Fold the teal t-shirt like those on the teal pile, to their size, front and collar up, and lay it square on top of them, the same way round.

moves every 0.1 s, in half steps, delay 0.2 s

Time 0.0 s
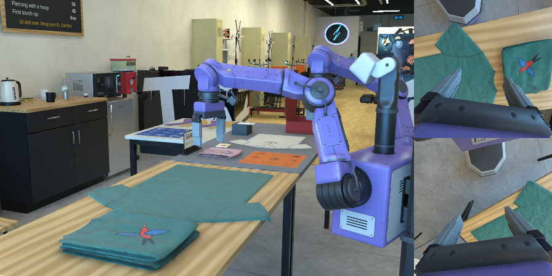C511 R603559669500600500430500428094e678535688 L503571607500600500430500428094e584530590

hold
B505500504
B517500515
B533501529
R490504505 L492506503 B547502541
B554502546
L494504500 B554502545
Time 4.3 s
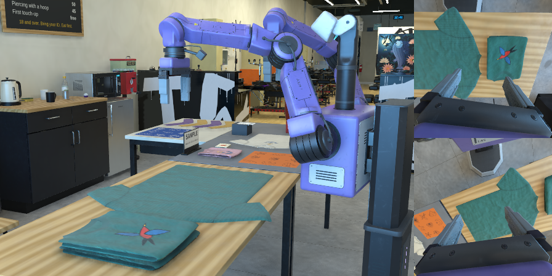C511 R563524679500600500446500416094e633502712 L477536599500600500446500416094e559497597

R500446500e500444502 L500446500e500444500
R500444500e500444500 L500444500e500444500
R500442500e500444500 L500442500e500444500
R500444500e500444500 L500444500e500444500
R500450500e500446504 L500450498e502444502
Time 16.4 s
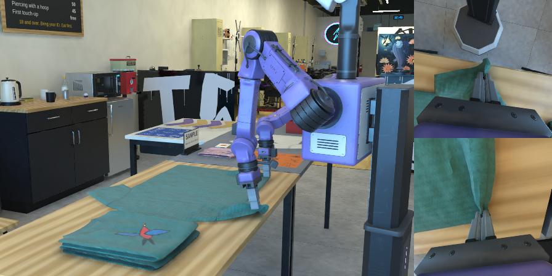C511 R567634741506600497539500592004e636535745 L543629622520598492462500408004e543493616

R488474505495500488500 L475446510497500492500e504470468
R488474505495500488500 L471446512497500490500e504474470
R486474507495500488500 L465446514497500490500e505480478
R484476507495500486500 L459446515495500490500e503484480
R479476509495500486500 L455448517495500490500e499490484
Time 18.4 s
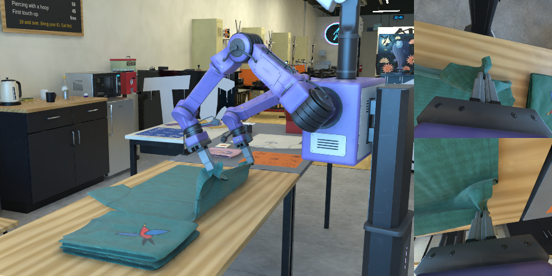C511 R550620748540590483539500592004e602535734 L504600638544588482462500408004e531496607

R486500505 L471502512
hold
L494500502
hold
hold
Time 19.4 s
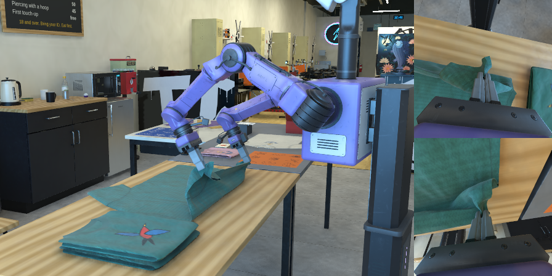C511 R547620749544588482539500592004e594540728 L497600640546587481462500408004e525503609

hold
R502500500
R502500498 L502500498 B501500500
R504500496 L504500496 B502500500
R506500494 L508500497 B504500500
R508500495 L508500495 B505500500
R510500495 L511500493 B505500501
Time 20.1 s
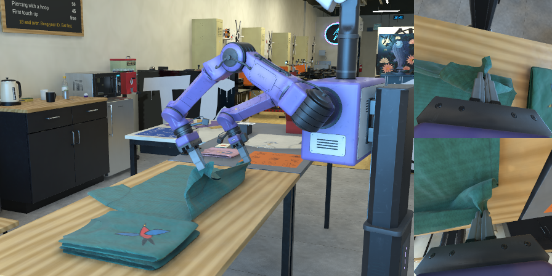C511 R547620749544588482539500592004e594539729 L497600641546587481462500408004e525503609

R513500493 L513500491500500498500 B506500501
R515500489 L515498489 B507500501
R517500487 L517498487 B509500500
R519500487 L519500487 B509500501
R521500487 L521500487 B510500501
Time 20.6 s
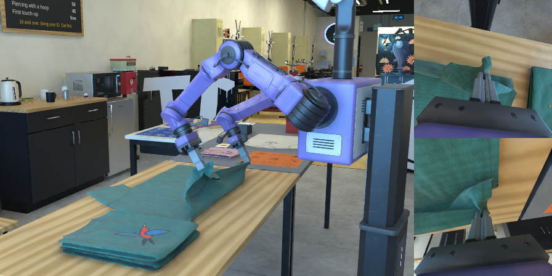C511 R547620749544588482539500592004e595537733 L497600641546587481462500408004e523501610

R523500485 L523500485 B511500501
R527498484 L527498484 B512500500
R527500484 L527500484 B512500500
R529500482 L529500484 B513500500
R531500482 L529500482 B514500501
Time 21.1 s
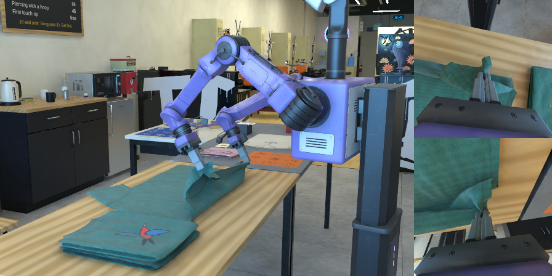C511 R546620750544588482539500592004e595534739 L497600641547586481462500408004e521498612

R531500480 L532500478 B515500501
R532500478 L532500478 B515500501
R534500478 L534500478e522478499 B515500500
R536498478 L536498478e522478499 B516500500
R538498478 L538498476 B517500500
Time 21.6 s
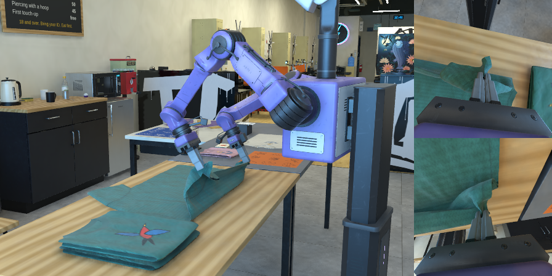C511 R546620750544588482539500592004e595532746 L496600641547586481462500408004e517494614

R538500476 L538500476 B517500500
R538500476 L536500476 B517500500
R538500474 L538500474 B517500500
R540500475 L540500475 B518500500
R540500475 L540500475 B518500500
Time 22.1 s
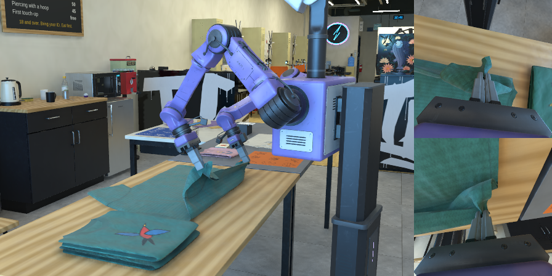C511 R546620750544588482539500592004e595529754 L496600641547586481462500408004e514489618

R540498475 L540500475 B518500500
R538500474 L538500474 B518500501
R540500477 L540498475 B518500500
R538500476 L538498474 B517500500
R540500475 L538500474 B517500500
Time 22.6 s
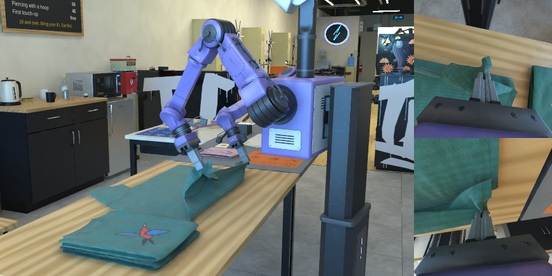C511 R546620750544588482539500592004e594528761 L496600641546587481462500408004e510485621

R540498475 L540500475 B517500500
R538498476 L538500476 B517500500
R536500476 L538500476 B517500500
R536500476 L536500476 B516500500
R536500478 L534498478 B516500500
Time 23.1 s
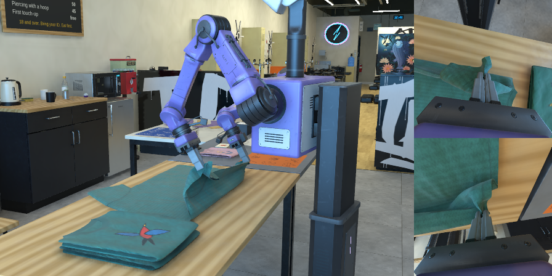C511 R546620750543588482539500592004e593527767 L496600641547586481462500408004e506482624

R534498478 L534498478 B515500500
R534500478 L534498478 B515500500
R531500480 L531500480 B514500500
R529500482 L529500480 B513500499
R527500482 L527500482 B512500499
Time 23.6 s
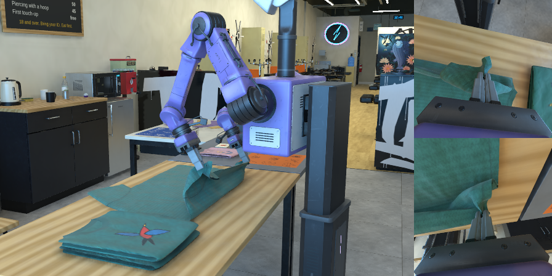C511 R546620750544588482539500592004e592527773 L496600641547586481462500408004e502479626

R527498482 L527500482 B512500500
R525498484 L525500484 B511500500
R523500485 L523500485 B510500500
R521500487 L521500485 B509500500
R521500487 L521498487 B509500500
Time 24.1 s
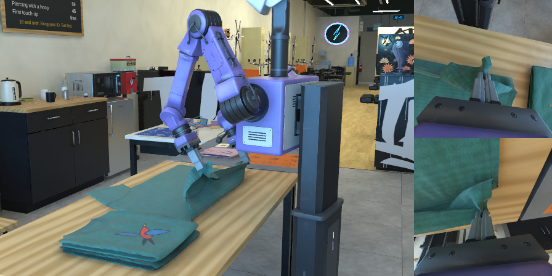C511 R546620750544588482539500592004e592528777 L496600641547586481462500408004e499477628

R519500489 L517498489 B508500499
R517500489 L515500491 B507500499
R513500491 L513500491 B505500500
R511500493 L513500491 B504500500
R508498495 B503500500
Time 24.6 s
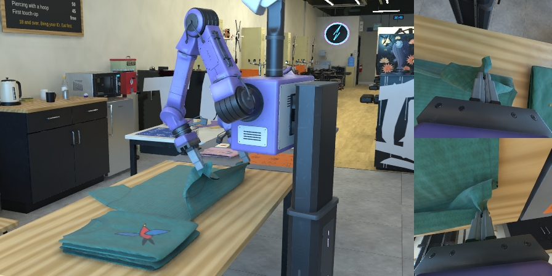C511 R546620750544588482539500592004e592528779 L496600641547586481462500408004e496476629

R506498496 L506500496 B503500499
R504500498 L504500498
hold
hold
hold
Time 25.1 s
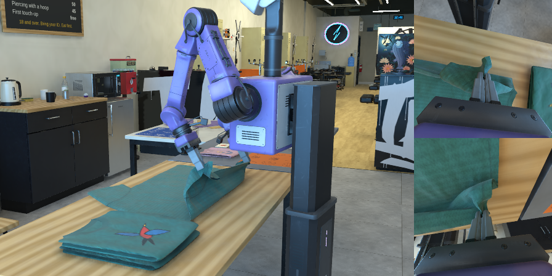C511 R547620750544588481539500592004e592528780 L497600641547586481462500408004e496476629

hold
hold
hold
hold
hold
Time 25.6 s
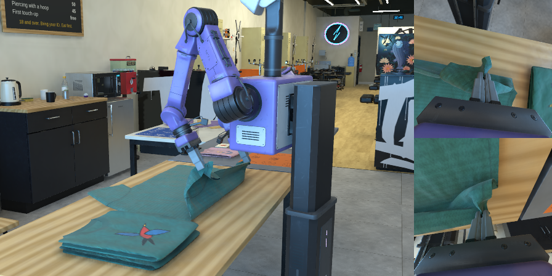C511 R547620750544588481539500592004e592528780 L497600641547586481462500408004e496476629

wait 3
R496494502500500498500 L492498501498500496500
R490490503498500494500 L484498505496500494500
R486490505497500492500 L471500510495500490500
R482494507495500488500 L463502514493500486500
R479498509495498488500 L455506519493500484500
R475500510495500486500 L451510521491500481500
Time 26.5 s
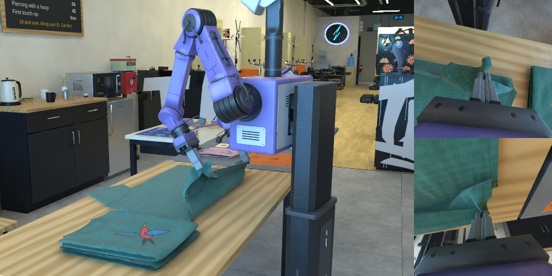C511 R546619750546587481539500592004e590528780 L495600642549585480462500408004e494477630

R475502510493500486500 L446514523491500479500
R473504510493500484500 L444518522491500479500
R475506510493500482500 L444522522491500477500
R473508510493500482500 L444528522491500477500
R473510510493500482500 L447532521489500477500
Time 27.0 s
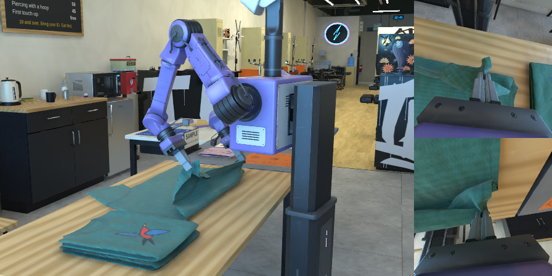C511 R541619752554581477539500592004e579527779 L485602646560576475462500408004e482486635

R475512508491500481500 L449536521489500477500
R477514511491500481500 L451538519490500475500
R479514509493500482500 L455542519490500475500
R481516509493500482500 L459544515490500475500
R482516507493498482500 L463546514491500477500
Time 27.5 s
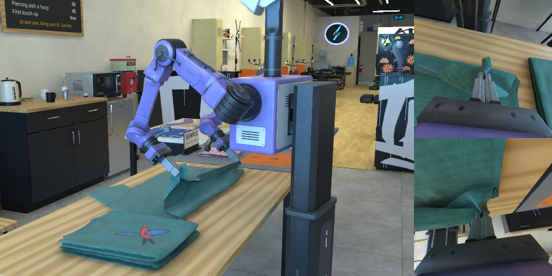C511 R536621754564572473539500592004e566530777 L474608650571563470462500408004e469502639

R484518507493498484500 L469548512491500477500
R488518503493500484500 L473548510491500477500
R490518503495500486500 L480548507493500482500
R492516503497500490500 L484546505495500488500
R494516502 L490542503
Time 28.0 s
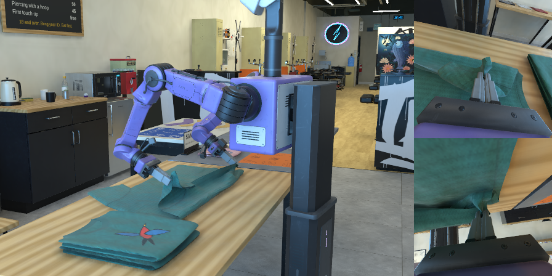C511 R533624756573562470538500592004e555535773 L467617653581548466462500408004e460522642

R498516502498500498500 L494540504
R500514500 L498536504
R500512500 L498530502
L498520500
hold
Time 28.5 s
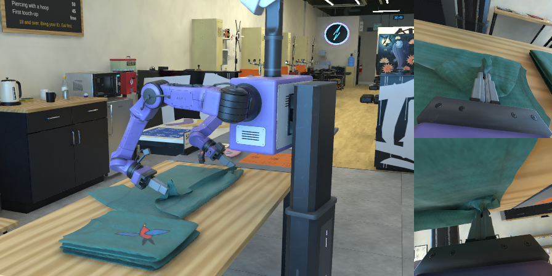C511 R531628756576557468539500592004e551538771 L465626654584543465462500408004e459535642

R500502500 L500504500
hold
hold
hold
R502494500 L504488498498502498500
R504490498 L508474497
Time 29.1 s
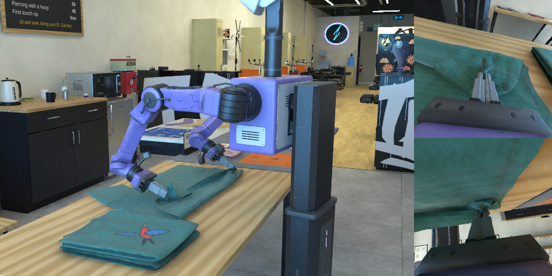C511 R531629756575557468539500592004e550539771 L464628655583543465462500408004e459538642

R506484498 L512460495
R508482497 L518452493
R508480497 L523446489
R510480497 L527444488
R512480495 L531442486
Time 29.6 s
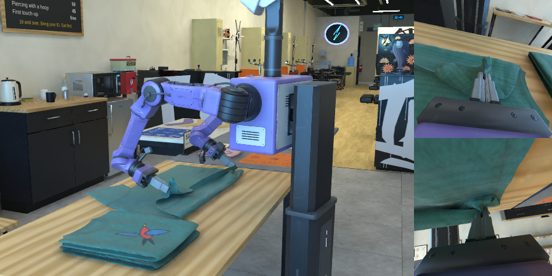C511 R532627756575558468539500592004e552538771 L466622654583542464461500408004e459533642

R514480495 L535442484
R514480495 L541444483
R516480493 L543446481e522434495
R516482493 L547452479
R519484491 L549456479
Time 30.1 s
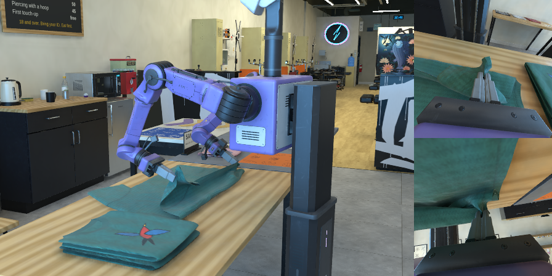C511 R535623755575558468539500592004e555534773 L473611651583542465461500408004e461519641

R521486491 L551460479
R518486493 L552464477
R518488493 L552470477
R518492493 L549476479
R516494493 L545480481
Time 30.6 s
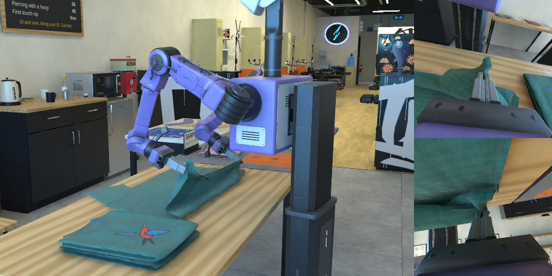C511 R538619753575558468539500592004e559532774 L483603647583542464461500408004e466507639

R514494493 L537484484
L525490488
hold
hold
R500500500
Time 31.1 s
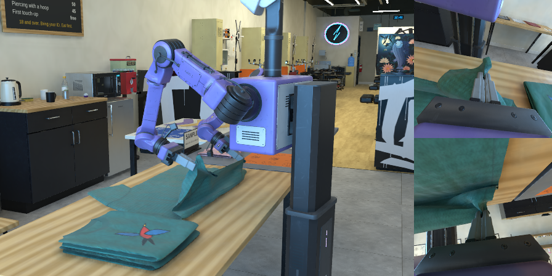C511 R541618752575558468539500592004e562530775 L491599643584542464461500408004e469500637

hold
L502500500
hold
hold
hold
hold
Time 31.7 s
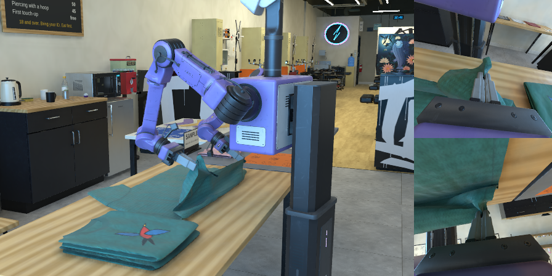C511 R541618752575557468539500592004e562530775 L492599643584542464461500408004e469500637

L510500495502500502500
L521502491504500506500
L531502486505500508500
L537504484505500510500
L541506481505500512500
L543508479505500512500
L546512477505500514500
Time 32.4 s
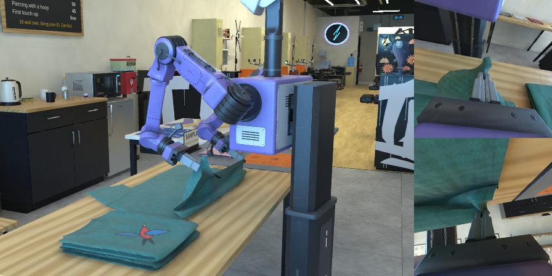C511 R541618752575557468539500592004e562530775 L496600641582546466461500408004e471497637

L548514477507500514500
L548518477507500516500
L547518479507500514500
L543520479505500514500
L541520481505500514500
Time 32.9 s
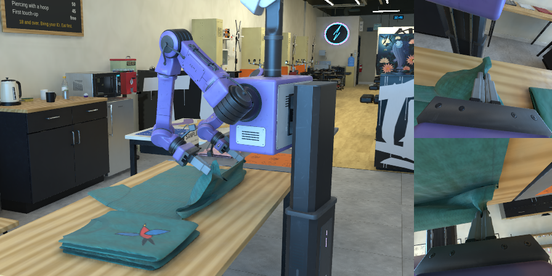C511 R541618752575557468539500592004e562530775 L505602637577555468461500408004e476491636

L535520484505500512500
L529518486505500510500
L519514489e507498509
L510508495502500504500
hold
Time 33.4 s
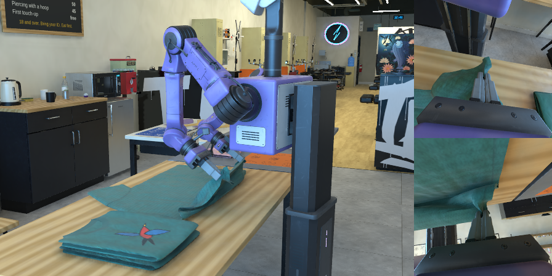C511 R541618752575557468539500592004e562530775 L513606633572563470461500408004e479489636

hold
hold
hold
hold
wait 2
L504494498497500492500
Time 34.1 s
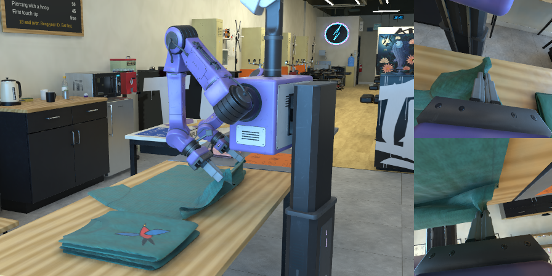C511 R541618752575557468539500592004e562530775 L514607633571564471461500408004e480489637

L510490497493500486500
L516484495489500477500
L520482495488500473500
L526482496488500471500
L531484492488500469500
L531488492488500473500
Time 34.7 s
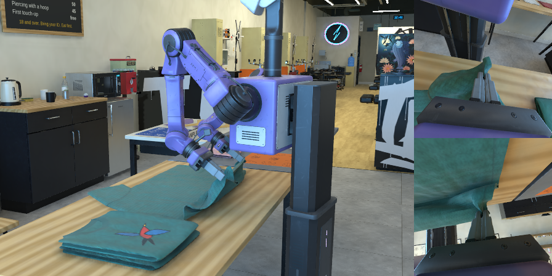C511 R541618752575557468539500592004e562530775 L516605632577556468461500408004e477492638

L531490492490500475500
L527494492491500481500
L525498492495500486500
L521506491497500490500
L518514493
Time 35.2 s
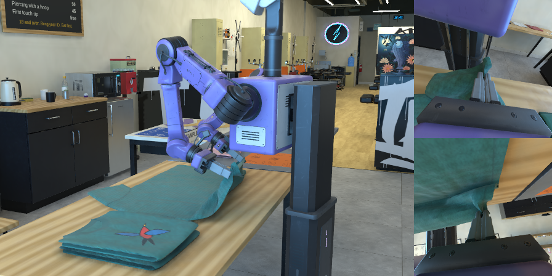C511 R541618752575557468539500592004e562530775 L522603631585538464461500408004e472499640

L516522493
L514528493
L512534495
L508538495
L504540496500500502500
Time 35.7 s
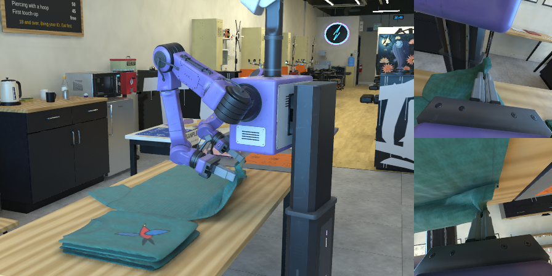C511 R541618752575557468539500592004e562530775 L526606629587533464461500408004e469504642

L500538496
L496534498
L494528500
L496520500
hold
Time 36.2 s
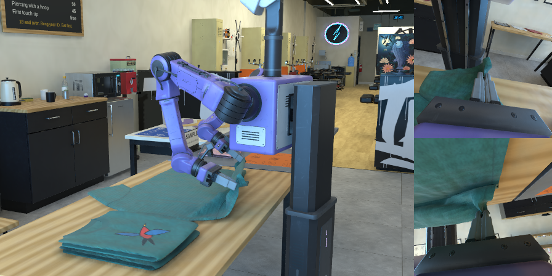C511 R541618752575557468539500592004e562530775 L527613629587534464461500408004e467512644

hold
hold
L500500500
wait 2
L494490504
L488482505
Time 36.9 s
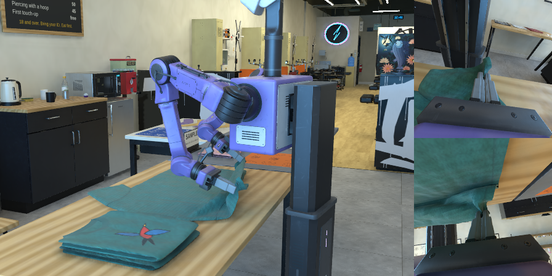C511 R541618752575557468539500592004e562530775 L526616629587534464461500408004e466514645

L482474507
L477470509
L473470510
L469468512
L465468512
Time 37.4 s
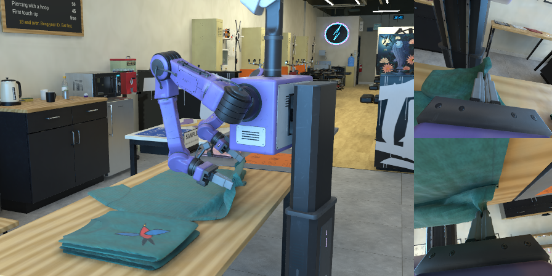C511 R541618752575557468539500592004e562530775 L523612630587534464461500408004e467510644

L463470514
L459472513
L457474515
L453478517e507484492
L451480517e504488496
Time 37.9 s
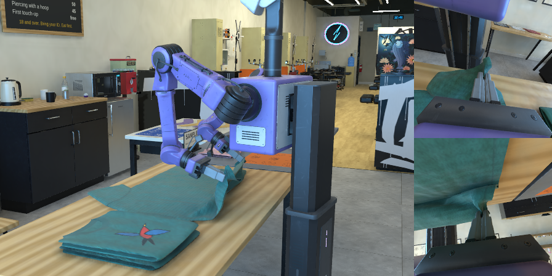C511 R541618752575557468539500592004e562530775 L516606633587534464461500408004e468504640

L449486519
L447490519
L445496518
R498500500 L445500518
R496504500 L445506518
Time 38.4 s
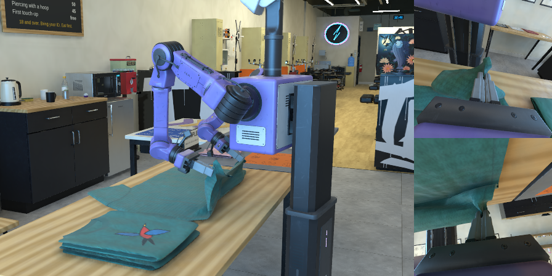C511 R541618752575557468539500592004e562530775 L506602636587534464461500408004e468502639

R492506501 L445512518
R488508501 L445518518
R486510501 L447524519
R484514501 L449528517
R484516501 L453532517
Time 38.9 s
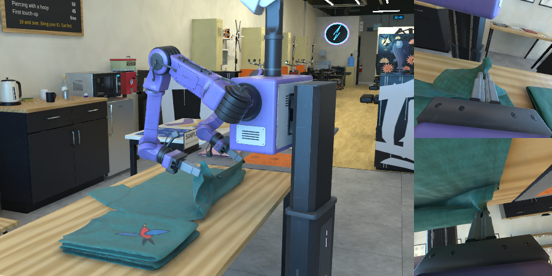C511 R540619752576557468539500592004e560531775 L494604640587534464461500408004e466506639

R484520501 L457538515
R484520501 L459542513
R484522501 L463544512
R486522499 L465546510
R488522499 L469548508
